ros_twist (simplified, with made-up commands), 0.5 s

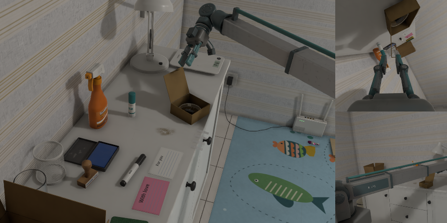R 935 -398 948, 14 85 -50, -83 38 42, 22. Camera 655 843 1619, 21 -79 -58, -95 -30 6

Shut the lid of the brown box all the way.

twist: {linear: {x: 0.010, y: 0.061, z: -0.034}, angular: {x: 0.00, y: 0.00, z: 0.00}}
gripper: {position: 0.000}
